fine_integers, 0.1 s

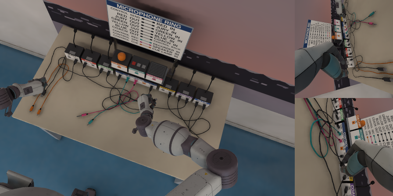R 716 -135 71, 57 -36 -74, 68 72 17, 1, tips 19 42 152, 25 72 155, 8 56 79. L 553 457 216, 62 36 -70, -50 86 1, 12, tips 21 -35 153, 23 -81 154, 8 -54 93. Base. Camera 218 -181 1477, 34 5 -94, 34 -94 7
71621,-13546,7139,9601,22054,-1440,110,1905,4235,15246,2519,7217,15488,845,5553,7851,55265,45716,21580,-6118,22803,2652,1156,2074,-3545,15326,2310,-8054,15443,833,-5429,9254,0,0,0

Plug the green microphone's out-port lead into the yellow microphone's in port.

72583,-14263,6955,7680,22705,-477,0,2226,5840,14750,2732,5564,14884,844,5557,7846,55246,45711,21501,-6123,22816,2665,1163,2088,-3552,15328,2302,-8114,15440,824,-5437,9274,-3,5,1
